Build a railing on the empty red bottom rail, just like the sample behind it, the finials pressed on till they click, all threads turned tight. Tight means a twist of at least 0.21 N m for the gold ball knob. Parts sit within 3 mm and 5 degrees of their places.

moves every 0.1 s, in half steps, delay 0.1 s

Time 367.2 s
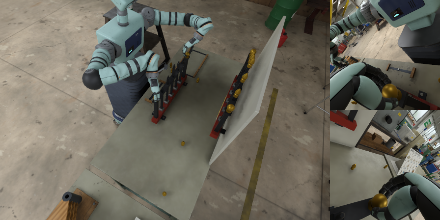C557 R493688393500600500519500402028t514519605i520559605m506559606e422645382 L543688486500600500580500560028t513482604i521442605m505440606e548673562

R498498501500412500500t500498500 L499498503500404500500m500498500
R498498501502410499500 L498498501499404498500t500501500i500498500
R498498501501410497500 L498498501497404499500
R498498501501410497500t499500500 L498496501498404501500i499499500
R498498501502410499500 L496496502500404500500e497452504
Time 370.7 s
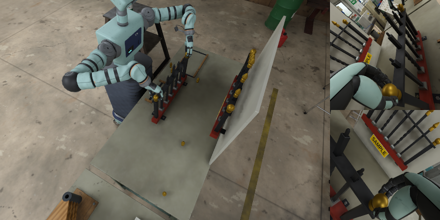C557 R493689393499600501588501453025t511520604i521557606m505558606e403650382 L543688486500600500496500600024t515479604i520442605m505442605e546670577

R499498503498588501500t505517495 L500500500500596500500
R499498503498588501500 L498500501500596500500t494485496m500507498
R499496503498588501500t509516496m500490496 L499500503500596500500
R499496503498580501500 L499500503501588502500t491485496
R499496503498566501500e558452519 L499502503500574500500
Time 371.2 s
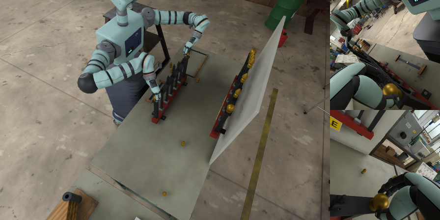C557 R493689393500600501532501405023t506522603i522557606m505558606e419648381 L543688486500600499570500571022t519478604i520443605m505444605e548673566

R500496504498540501500t513514496i496489496 L499502503500544500500t488486495i499506498
R500494504
R500496504501504502500 L501502497502504499500
Rt514512497i497487496m500492497 Li500502499m500507498
hold
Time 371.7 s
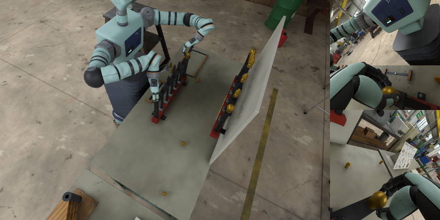C557 R493689393500600500501500400021t508525603i520560606m505556605e426642383 L543688486500600499590501543019t519477604i519447604m505444605e549671559

Rt509509498i498489497m500495498 Lt495491498m500505499
Rt503503499i499496499m500499499 L499500498502500499500t497497499i500501500m500502499
R503496505501496502500t499500500i500501500m500501500e505492504 L500500500502498499500t500501500i500499500m500499500
R503496505501492502500t500499500i500501500m500502500e499492503 L500502500500494500500t499501500i500498500m500498500
R503496505500486500500t501498500i500502500m500502500e492502498 L500500500500486500500t498501500i500498500m500498500
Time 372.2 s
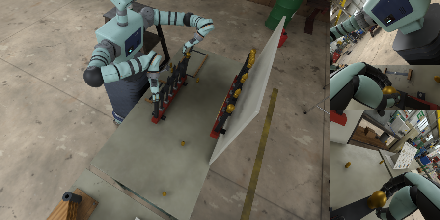C557 R493689393500600500504500400024t507523603i520562606m505557605e426641384 L543688486500600500589500545022t522479604i520446604m505443605e549671559

R503496505500464500500t501497500i500502500m500502500 L500500500500462500500t498502500i500497500m500497500e498516522
R500498504501436502500t501496500i500503500m500503500 L498500501500436500500t498504500i499496500m500496500
R499498503503414501500m500503500 L498500501500414500500t498504500
R499498503502402499500i500501500 L498500501500404500500t498503500m500499500
R497496504499406498500i500499500 L496498502500408500500t499500500
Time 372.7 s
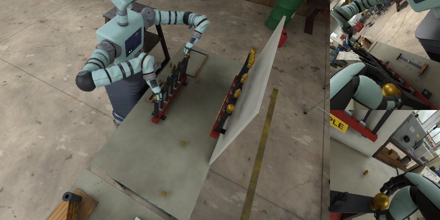C557 R494689393499600500562501422032t508519603i520565606m505562605e411648381 L544689485500600501544499590031t520483604i519441604m505438605e547673571

R497494504499420498500i500499500m500499500 L496498502498420501500t500499500e492486536
R500496500501452497500 L498498501498454501500
Rt501499501m501500500 L501498502498486501500i500501500
Rt502499501i500499500
Rt503499501
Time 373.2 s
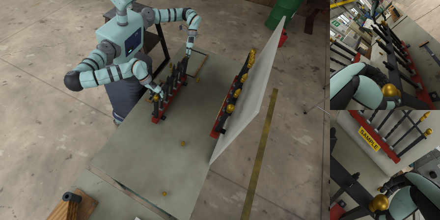C557 R494689393500600500587500451033t509517604i520564606m505562605e402648382 L544689485500600500508500600030t520482604i519441604m505439605e546671577

R497496504500500500500m500501500
Rt502500500
Li501501500
L497496504t500499500
hold
Rt501499500
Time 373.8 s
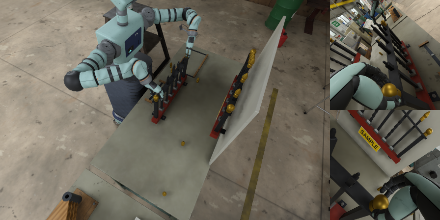C557 R494688394500600500587500451034t511517604i520563606m505562605e402648383 L543689485500600500509500600029t520482604i520441604m505439605e546671577

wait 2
Rt501504500i500493499m500495500 Lt493497501i500497501m501504501
hold
Ri500494500m500495500 Lt494501500m500504500
Rt500499500i500495500m500500499 Lt498495499i500502500m500502499
Rt500501500i499500500m500499499 Lt501483495i499508498m500507497
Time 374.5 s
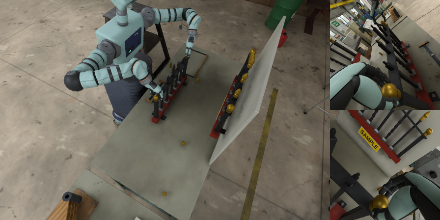C557 R494688394500600500587500451028t513518604i520557606m505559606e402648383 L543689485500600500509500600029t514482605i520439605m505441606e546670577

Rt501512498i499496499m500494498 Lt503477493i499510497m500509496
R498498501t502521494i498492497m500490497 Lt502484496i499506499m499507498
Rt502521494i499491497m500490497 Lt502482495i499507499m499508497
Ri499490497m499489497 Lt503480494m499509497
Lt503477493i499509498m500511496
Lt504475491i499511497m500512495
Rt502521494m500489496 Lt504473489i498512496m500513494
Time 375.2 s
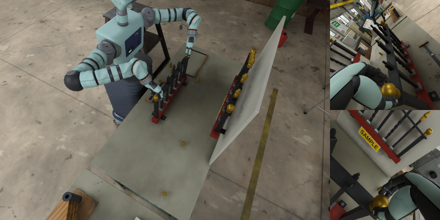C557 R494688394500600500587500451024t513520604i520555605m505558605e402648383 L544689486500600500509500600024t514479604i520442605m505442605e546671577

Rt502524492i498489497m500488495
Rt503526491i498488497m500487495 Lm499513495
Rt503528490i498487496m500486495
L499494498
L498494496
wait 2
R496500500501520502500 L497492499500518500500t505473489
R496500500501540502500 L497492499500538500500
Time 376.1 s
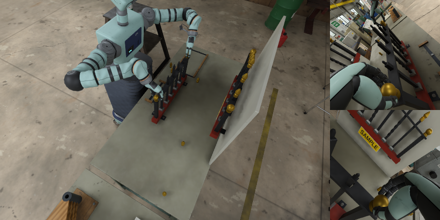C557 R494688394500600499587500451023t513521604i520555605m505558605e402648383 L544689485500600500509500600024t514479604i519443604m504443605e546671577

R497502499500548500500 L497492499499548498500
R495502498500554500500 L497492499499554498500
R494502497500558500500 L495490498500556500500t499474491i499513497m501511496
R493502495500558500500t511528489i498490496m498484493 L495490498502554499500t495476491i499514496
R492502493500552500500 L495490498502550499500
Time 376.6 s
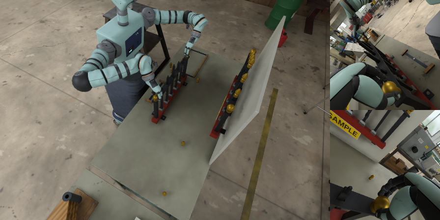C557 R494688394500600500557500418021t505521604i521552604m507558605e412648381 L544689486500600499552501586021t524476603i518440605m503444604e548673570

R490502494498544501500t516528489i498492497 L494490497500544500500t489478491i500517495
R491502496498528501500 L493490499500526500500
Rt518529489m499485495 Lt486478491
hold
Lt485478491i499516495
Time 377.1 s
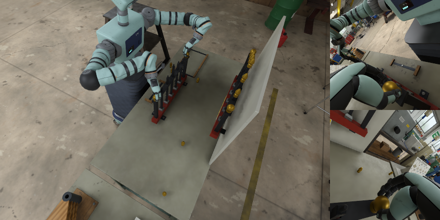C557 R494688394500600499530499405020t504521603i521551604m505558605e419645382 L544689485500600500575500566020t527475603i519440605m504445605e548673564

Rt519529488i497492497m499485494
R495498498500500500500 L495496498500500500500t484478491
Rt520529488m499484494
Lt483477491i499515496
Rt512527489i497490497m499483493
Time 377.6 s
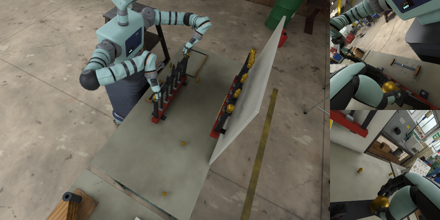C557 R494688394500600499531499405020t512523604i521552604m505558605e419645382 L543689486500600500574500567020t525476603i520441605m503445605e548673564

Rt494519493i498489497m500483494 Lt482476490i499514496
Rt492506499m500485494 L497494499
Rt493507498i499490496m500485494
Rt493508497i498489496m500484494
Rt495507497m500485494 Lt488483494i499509498m501506497
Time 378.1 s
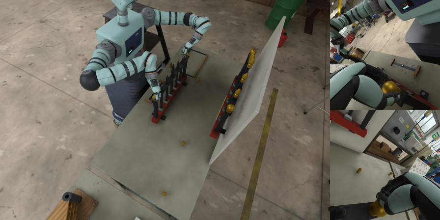C557 R494688393500600499530499405000t523543598i520548604m505553605e420645382 L543689486500600500574500567021t522477604i521441605m504446604e548673565

Rt495495502i499499500m499493497 Lt497496499i500502499m500501499
Rt492478505i501512501m499506499 Lt500501500i500499500m500499500
Rt491472506i501516502m500512500 Li500499500m500498500
R494500506t490468506m500514500 Lt499501500i500499500m500498500
Rt489468504i500509500m500509500 Lt499501500i500498500m500497500
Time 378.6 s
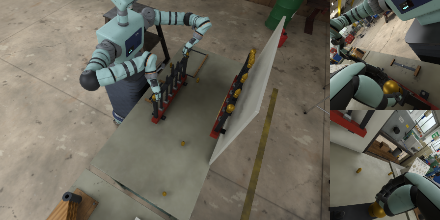C557 R494688393501600499530499404007t523537599i520557605m506557605e420645382 L543689485500600500574500567026t524480604i521439605m504444604e548673564

Rt488473501 Lt497507500i499494500m500493501
Rt494491500 Lt493509500i499494500m501492501
Rt499503501 Lt492506500i499497500
Rt501508501 Lt493502500i499501500m501497500
Rt502507501
